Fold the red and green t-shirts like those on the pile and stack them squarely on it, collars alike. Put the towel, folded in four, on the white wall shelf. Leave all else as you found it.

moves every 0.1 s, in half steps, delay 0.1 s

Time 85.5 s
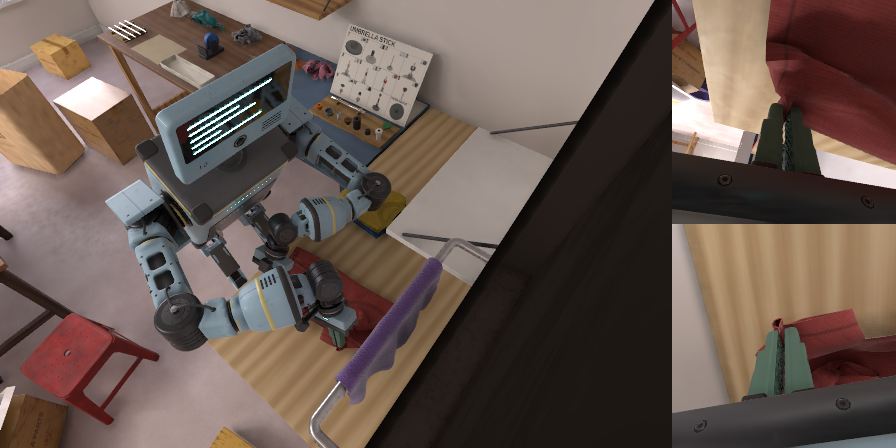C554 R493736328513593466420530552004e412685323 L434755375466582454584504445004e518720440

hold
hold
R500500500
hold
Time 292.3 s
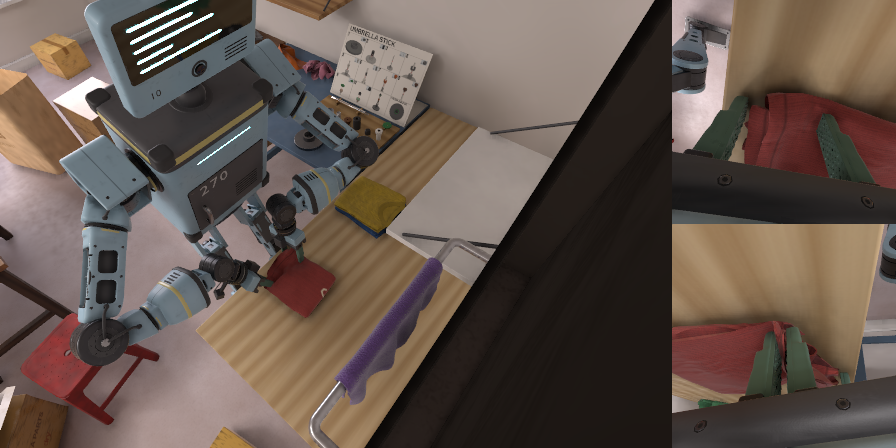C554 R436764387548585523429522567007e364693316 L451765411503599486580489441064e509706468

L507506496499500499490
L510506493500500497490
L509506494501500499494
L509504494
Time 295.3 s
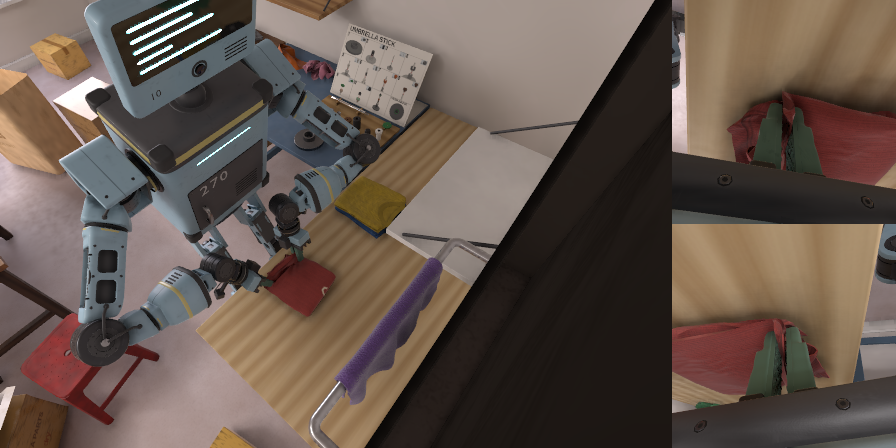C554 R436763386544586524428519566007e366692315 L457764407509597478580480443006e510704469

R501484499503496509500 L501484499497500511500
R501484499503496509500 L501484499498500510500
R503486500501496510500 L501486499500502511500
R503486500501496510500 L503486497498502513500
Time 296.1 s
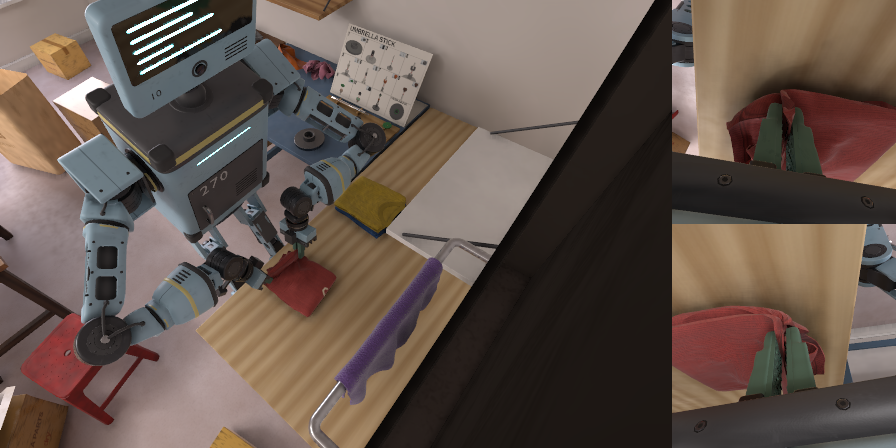C554 R436756386532591528423508563007e372684312 L458757406493597475581491442006e514700476

R504486496500496508500 L503486497498502513500
R503484497500498508500 L503486497497502511500
R503484497503498509500 L503486497498502510500
R506486497503496509500 L503486497498502510490
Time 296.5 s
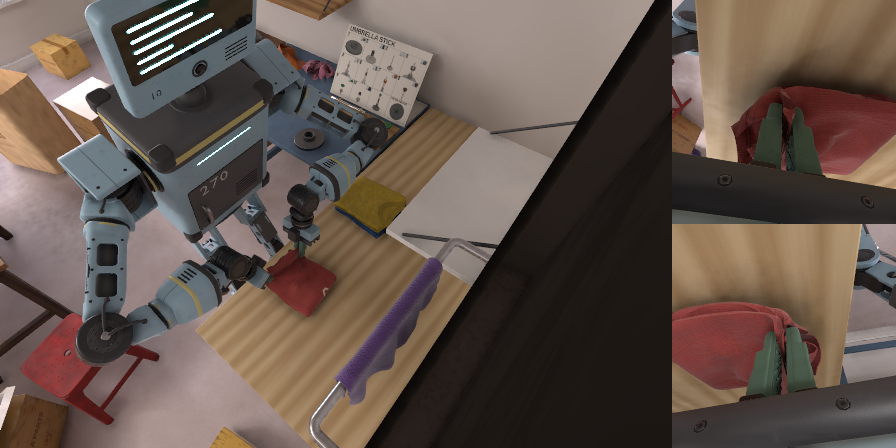C554 R437753385525592529421502561007e376679311 L459754405484595474581497441006e516698479

hold
L500498500500500503500
L500500500
R499500499
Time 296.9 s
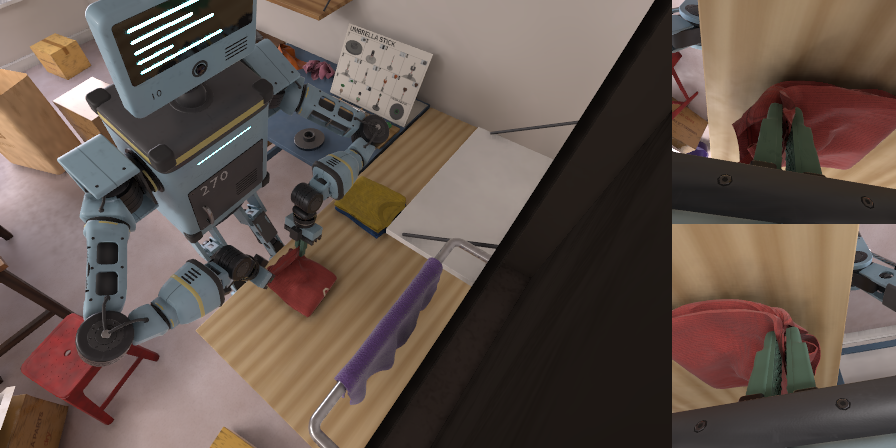C554 R438751384522593530420500560007e378677311 L459753405481594473580500440005e517697481

hold
hold
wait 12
R509486494501500501500 L506488497503502503500
R516470487503498506500 L511474492504502507500
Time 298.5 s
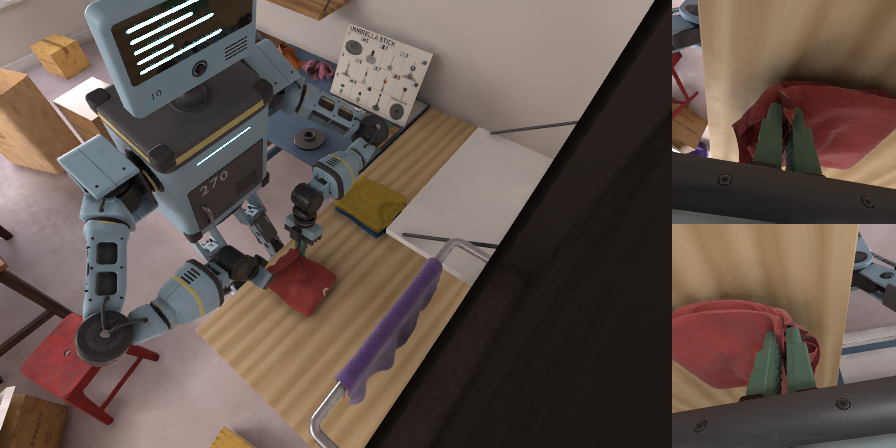C554 R438751384522593530420500560007e378677311 L459753405481594474580500440005e517697481

R520466483504496507500 L519468487503502509500
R520468483506496506500 L519470487503502509500
R520468483504498504500 L516472487503502509500
R520470483503498506500e513472499 L517472486501504507500
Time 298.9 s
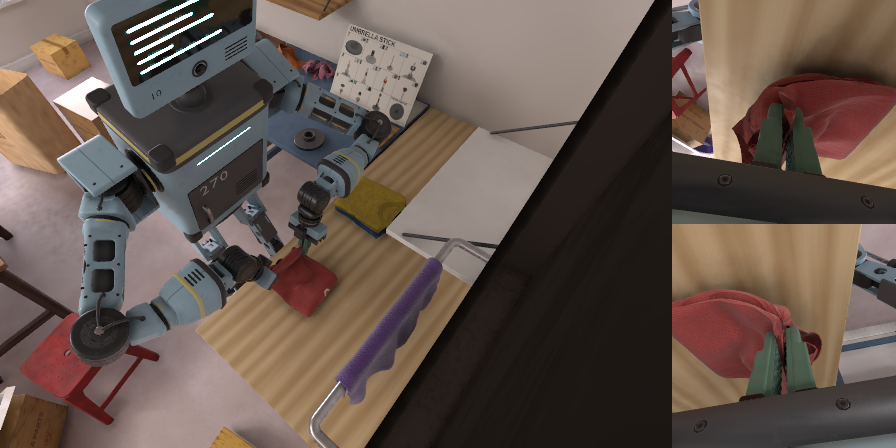C554 R442745381518593533419495558007e379672310 L462747403475594476579505439005e519693480

R523472483503498506500 L520474486503504506500
R523472483504498504500 L520474486503502506500
R523472480 L520476486
R523472478 L521476485499500501500
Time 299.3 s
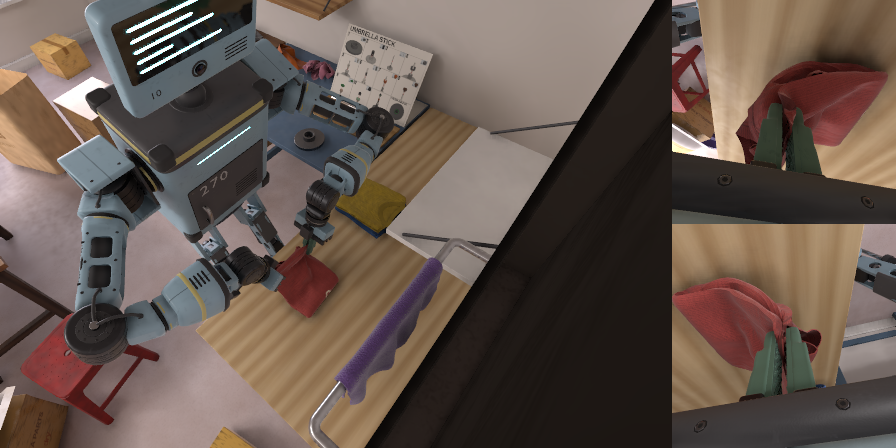C554 R447738377514592536418491557007e381667310 L466741400470593478577510438005e520689479

R523474480 L523478483
R524476482 L523478483
R527476479 L523478483
R527476479 L524480482499500501500
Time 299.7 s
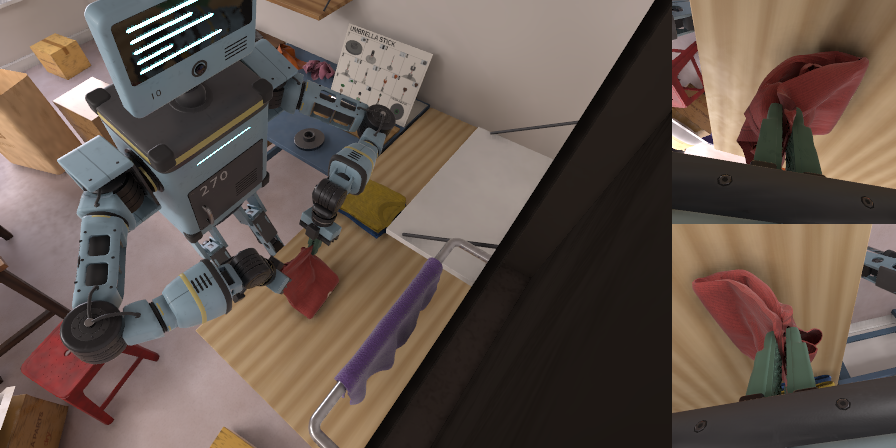C554 R452733373514592536418490557007e382664310 L471736396470593478577510438005e521687478

R526478478 L526482480
R524480479 L526482483
R517486486 L517488489
hold
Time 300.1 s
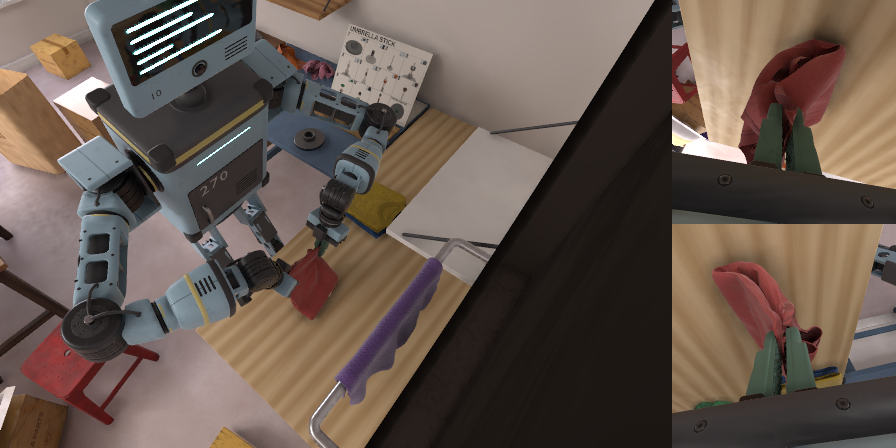C554 R458728368514592536418490557007e384662310 L477732392470592477577510437005e522684477

hold
hold
hold
hold
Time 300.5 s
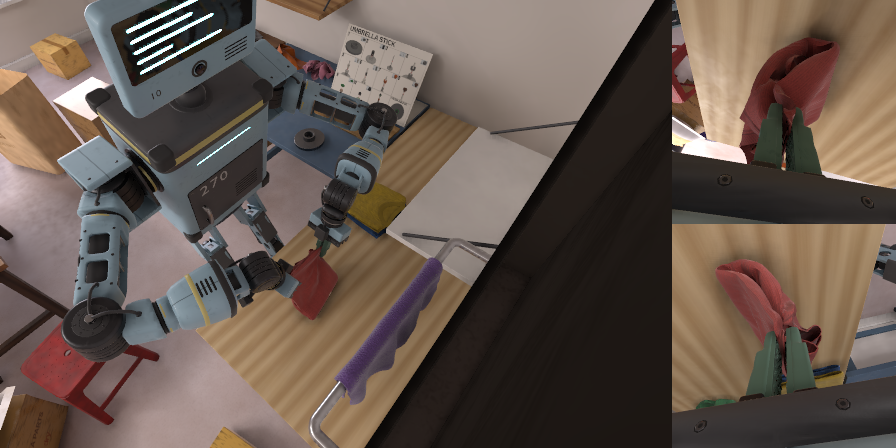C554 R458727368514592536418491557007e385662310 L477731392470592477577510437005e522684476

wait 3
R510486493499502499500 L510486493499500499500
R521472485497504497500 L521470485497502497500e506476494
R523466483496504496500 L523462483496502496500
R519466487497506494500 L520464486
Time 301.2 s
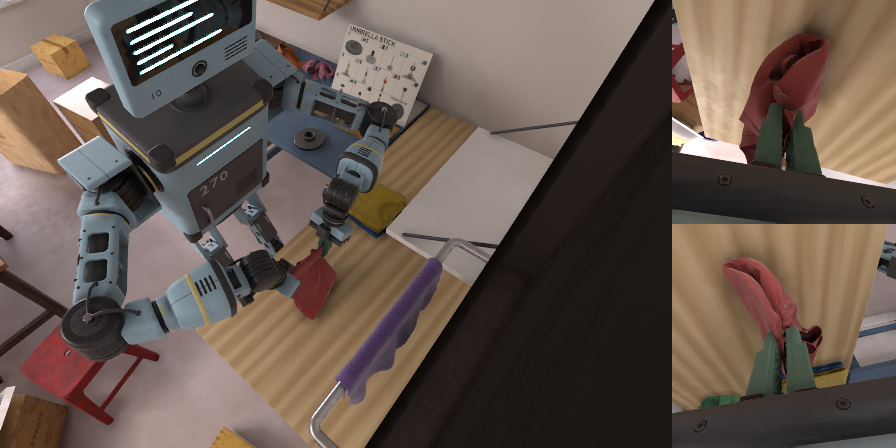C554 R461724366516592535419492558007e385660310 L479728390471593476577508437005e523682476

R513466493497506494500e500476500 L513466490497502497500
R509466497496506496500 L509462494496502496500
R504466504497508497500 L504464501497506497500
R504464510499512499500 L504464504497510500500
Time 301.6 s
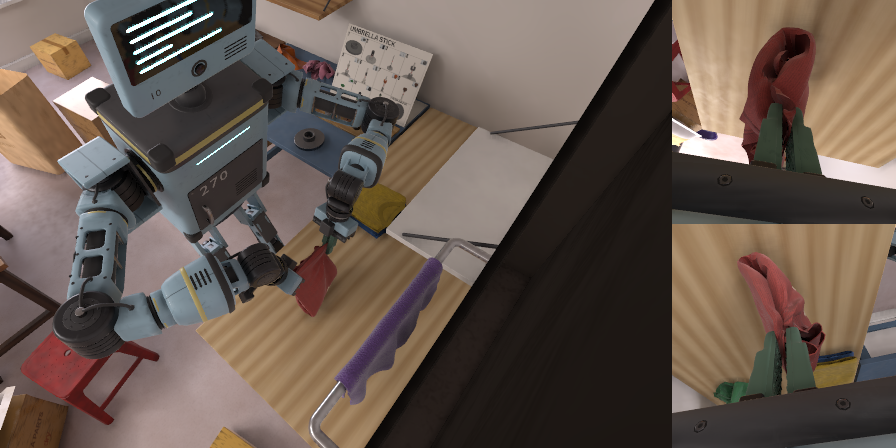C554 R464717364521593531421497562007e385655310 L483720388473593474577504436005e524677475

R504464513499512499500 L506464509497510500500
R503464517499512499500 L507464513499510499500
R501464524499512499500 L508464514499510499500
R500464528499512499500 L508464517499512499500
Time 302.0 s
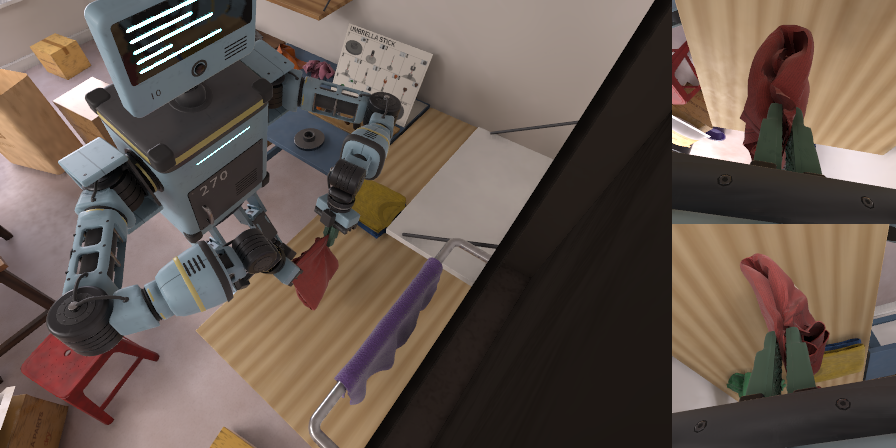C554 R464709367524593528427498568007e386651311 L484713390472593474572502431005e525674476

R497464531499512499500 L508466520500512500500
R494466531499510499500 L510466518500510500500
R496480521499506499500 L507478513
R499494507 L501494504500502500500
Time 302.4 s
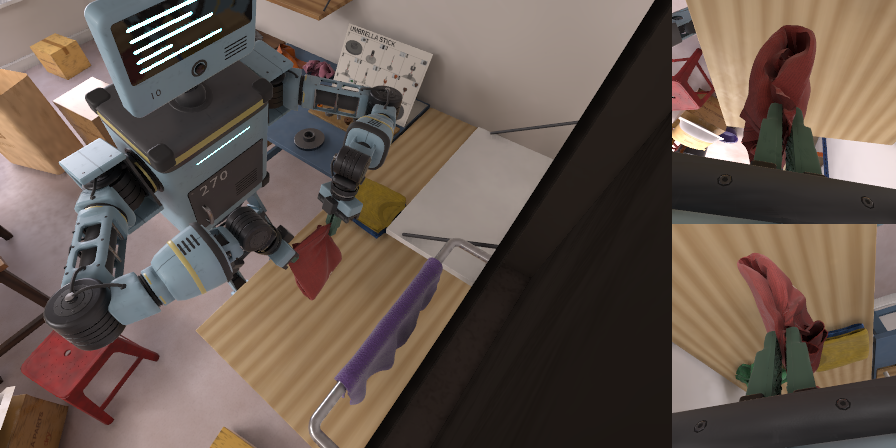C554 R464702374528593525433500574007e388646312 L486705394471593475566501425005e526670479

hold
hold
hold
hold
